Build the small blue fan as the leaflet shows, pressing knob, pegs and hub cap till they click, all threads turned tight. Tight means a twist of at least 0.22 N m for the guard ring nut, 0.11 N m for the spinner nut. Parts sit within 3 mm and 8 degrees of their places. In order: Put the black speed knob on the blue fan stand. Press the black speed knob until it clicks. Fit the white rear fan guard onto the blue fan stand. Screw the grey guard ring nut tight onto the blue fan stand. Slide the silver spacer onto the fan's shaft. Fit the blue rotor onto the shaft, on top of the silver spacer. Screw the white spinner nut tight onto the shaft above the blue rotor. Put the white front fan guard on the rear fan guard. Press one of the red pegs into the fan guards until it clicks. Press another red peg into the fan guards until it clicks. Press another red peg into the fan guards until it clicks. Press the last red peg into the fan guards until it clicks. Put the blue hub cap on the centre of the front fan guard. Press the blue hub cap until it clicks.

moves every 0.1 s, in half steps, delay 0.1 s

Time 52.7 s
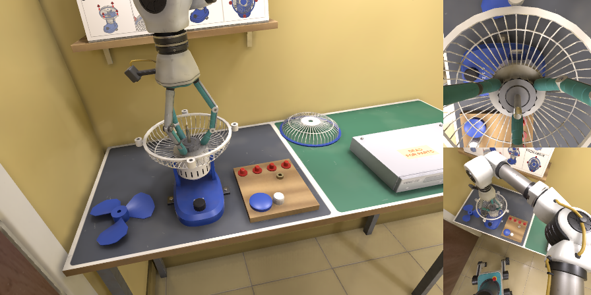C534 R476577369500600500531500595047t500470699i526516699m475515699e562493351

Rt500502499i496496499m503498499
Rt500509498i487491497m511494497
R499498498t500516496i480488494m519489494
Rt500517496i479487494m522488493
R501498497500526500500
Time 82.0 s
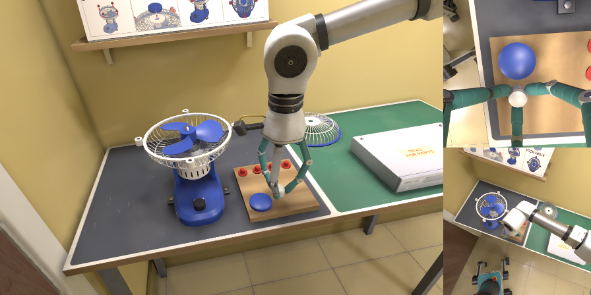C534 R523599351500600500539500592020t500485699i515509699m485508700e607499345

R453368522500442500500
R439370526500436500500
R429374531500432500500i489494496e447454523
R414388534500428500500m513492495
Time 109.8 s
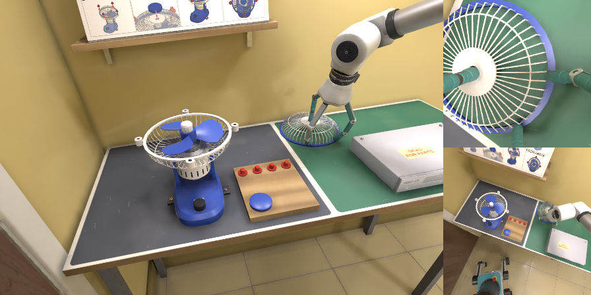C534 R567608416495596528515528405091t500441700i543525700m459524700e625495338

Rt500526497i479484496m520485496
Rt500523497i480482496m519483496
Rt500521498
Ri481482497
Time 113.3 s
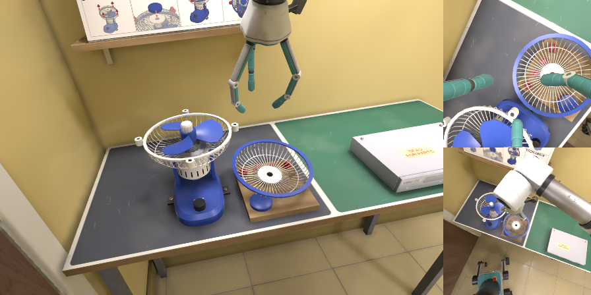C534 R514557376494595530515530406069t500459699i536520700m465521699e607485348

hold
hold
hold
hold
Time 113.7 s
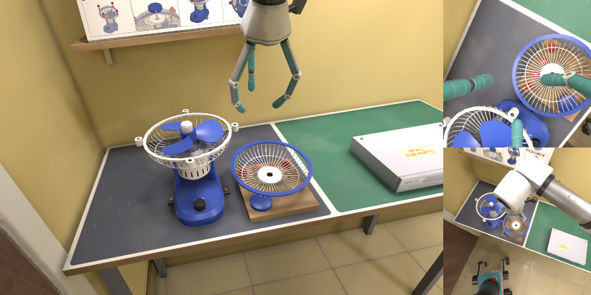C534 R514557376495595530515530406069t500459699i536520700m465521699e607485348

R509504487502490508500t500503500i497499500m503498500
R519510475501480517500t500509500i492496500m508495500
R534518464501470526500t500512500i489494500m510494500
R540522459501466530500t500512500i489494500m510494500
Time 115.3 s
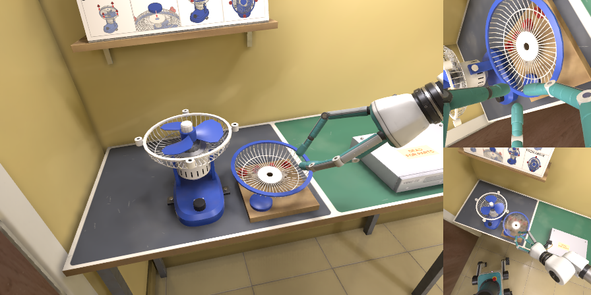C534 R536581350429565527528562426020t500483699i514508699m486508699e654477313

R528566456549510524500
R522556467551514520500
R518550476552516516500
R511544481551520514500
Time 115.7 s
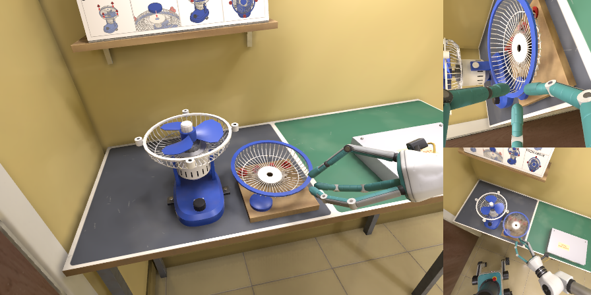C534 R541592344422543546514583446022t500483700i514508699m485509699e650487318

R506538489551522509500
R500534491550522507500e449620504
R497530495549522506500e449618495
R495528498548524504500
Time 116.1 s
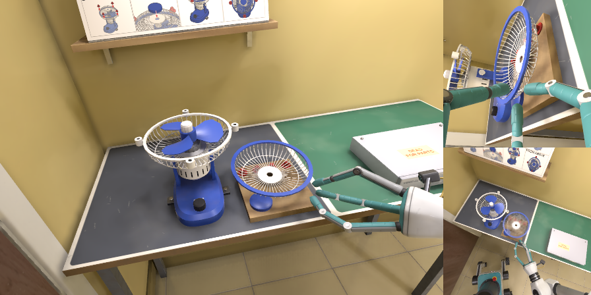C534 R543598344426523563504595470022t500483700i514508699m485509699e641505321

R491524500546524503500
R490520502543522502500
R492514502534516502500
hold
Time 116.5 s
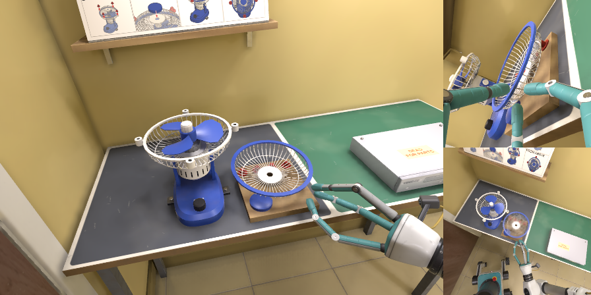C534 R542601345434505575500600494022t500483700i514508699m485509699e633522319

R497500499509506500500
R499498498
hold
hold
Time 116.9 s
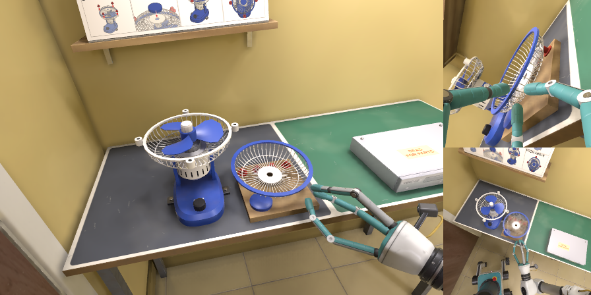C534 R542601345437500577500600500022t500483700i514508699m485509699e630528318

R494498507
R487496515
R483496519
R481496520
R483498519
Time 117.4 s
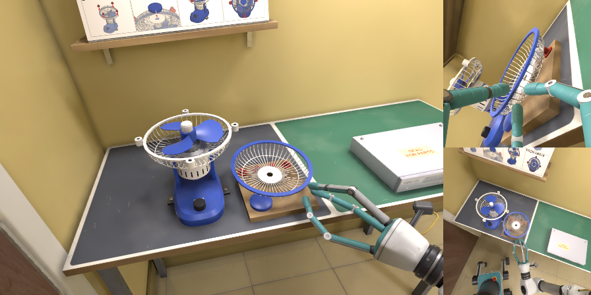C534 R541601347437500578500600500022t500483700i514508699m485509699e629528318

R483498517
R490498511
R494498505
hold
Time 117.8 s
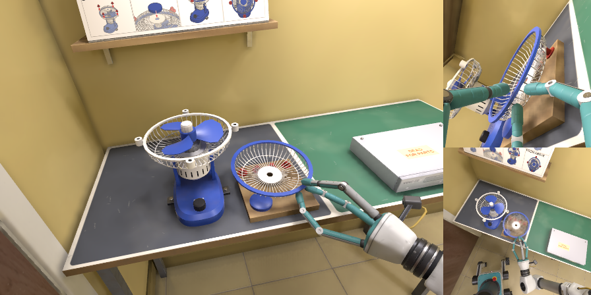C534 R538601350437500578500600500022t500483700i514508699m485509699e628528319

Rt500504499i498499500m501499500
Rt500506499i496498500m503498500
Rt500505500
Rt500504500i496498500m503498500
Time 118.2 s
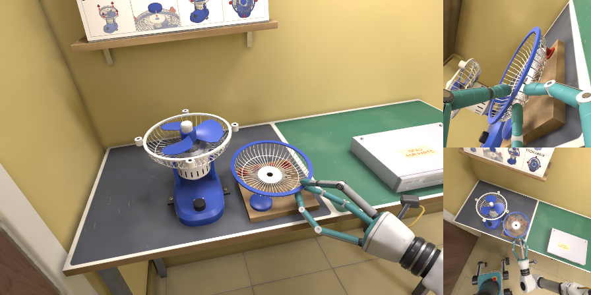C534 R538601351437500578500600500019t500485699i514508699m486508699e628528319

Rt500504500i496497500m503498500
Rt500505500i496497500m503498500
Rt500504500i496497500m503498500
Rt500499500i500499500m504498500
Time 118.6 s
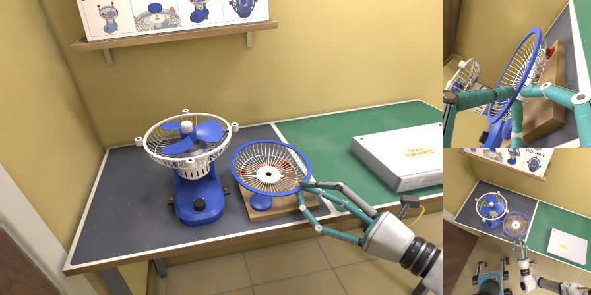C534 R538601351437500578500600500008t500491700i509505700m490506699e628528319

hold
Rm504497500
Rm504497500
Rm504497500
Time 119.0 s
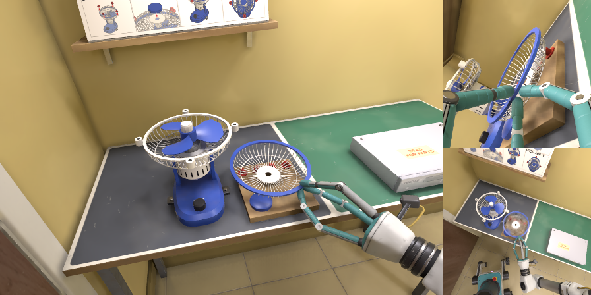C534 R538601351437500578500600500006t500489700i509505700m494504700e628528319

Rt500510496i488494495m511493495
Rt500529487i465480481m533481480
Rt500545475i448470462m550470460
Rt500548471i445468455m554467453
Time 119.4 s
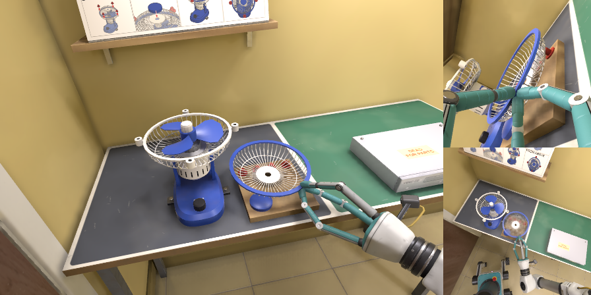C534 R538601351437500578500600500000t500492698i505503698m497503699e628528319

Rt500546472m554468454
Ri446468456
hold
Rt500545474
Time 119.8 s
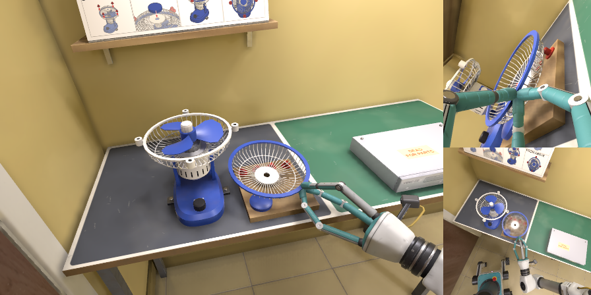C534 R538601351437500577500600500000t500493697i504503697m498503698e628528319

hold
Rt500541476
hold
Rt500538478
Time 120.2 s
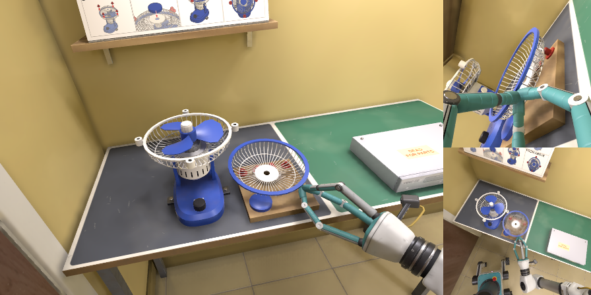C534 R538601351437500577500600500000t500500693i504503698m498503698e628528319

hold
Rt500491506i499499502m500498501
hold
Rt500494505i498499501
Rt500497501i502502499m496502499
R506490490501500497500t500494500i507505499m492505499
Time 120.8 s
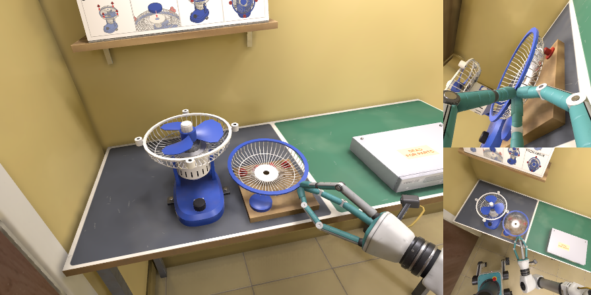C534 R538601351437500577500600500000t500492699i506503700m495503700e628528319

R514484482498498496500t500488500i512508499m488507499
R518480487495496489500t500488500i512507500m489507500
R518482496487492482500
R515484508484488475500
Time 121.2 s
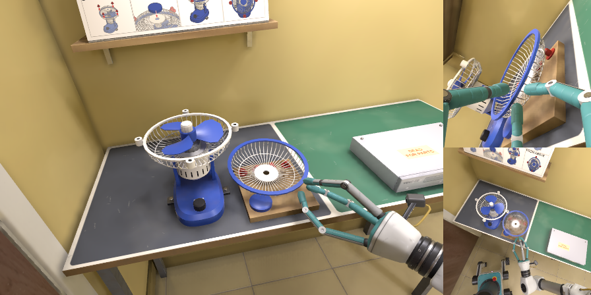C534 R539600349436502577502600499026t500480699i516510699m484509699e630526319

R513486514482486471500
R510488517479484470500
R510488517479482470500
R509488520480480472500
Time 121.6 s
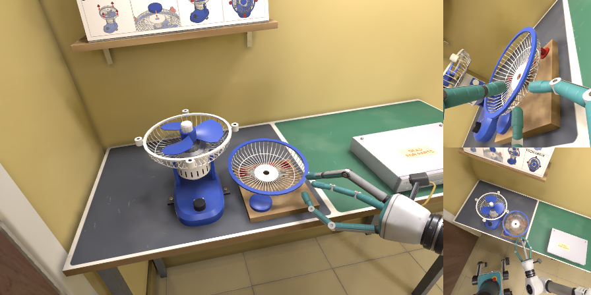C534 R541599351433519572517598490032t500477699i520511699m481511699e637513321

R509488520480478472500
R509488520480478472500
R509488520481478474500
R509490520482478475500
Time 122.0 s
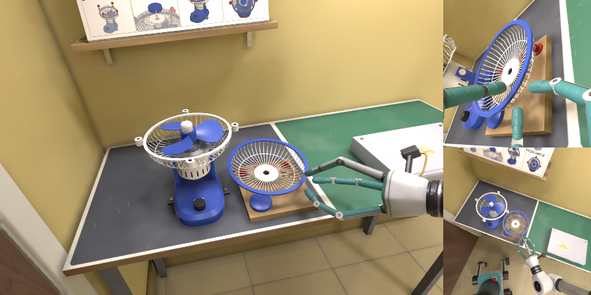C534 R543599354430537561534592482032t500477699i520511699m481511699e644499321

R509490518481478478500
R509492514485484483500
hold
hold
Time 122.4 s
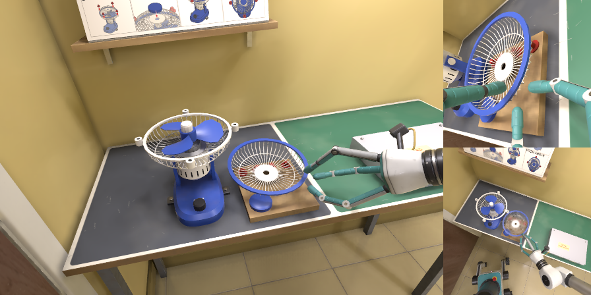C534 R544599356429551548547585478032t500477699i520511699m481511699e648489319

R499498498499498498500
hold
hold
hold
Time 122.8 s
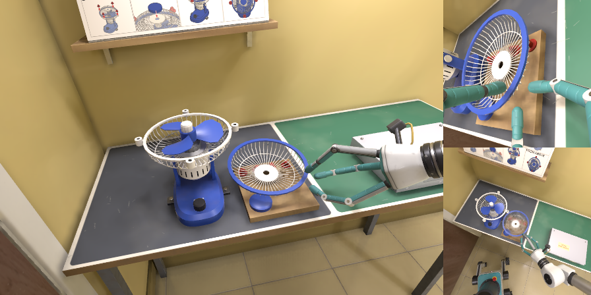C534 R545599356430554546549584477032t500477699i520511699m481511699e649488319

R489502501
R481506507
R474512510
R473514513
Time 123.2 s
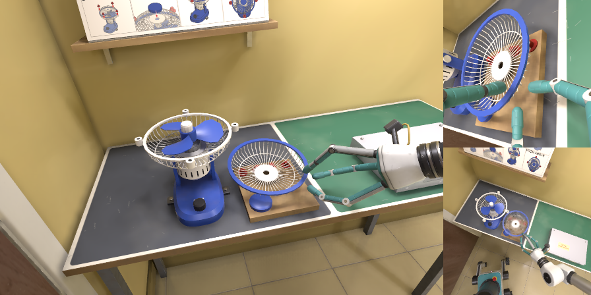C534 R543600357429554546549584477032t500477699i520511699m481511699e648489319

R475514512
R475514512
R476514511
R476512511
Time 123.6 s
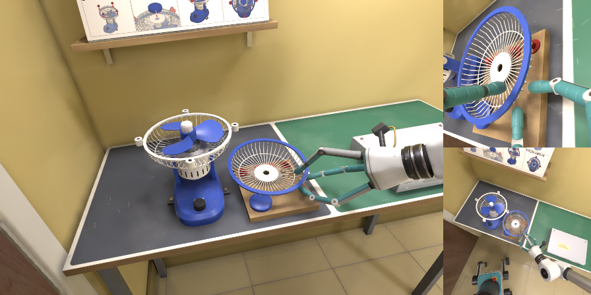C534 R539603360429554546549584477032t500477699i520511699m481511699e646493321

R483508506503500501500
hold
hold
R496498497t500502500i498499500m502498500
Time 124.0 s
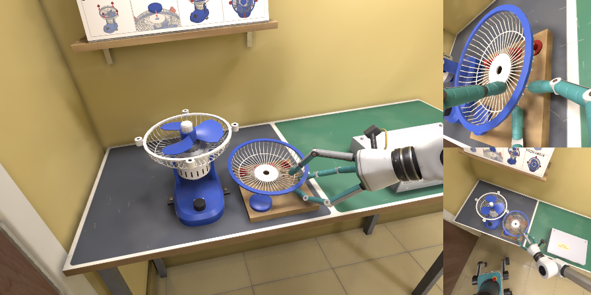C534 R537604361429553546549584478032t500477699i520511699m481511699e644495323

Rt500504500i496498500m504497500
hold
Rt500504500i497498500m504498500
Rt500504500i497498500m504498500
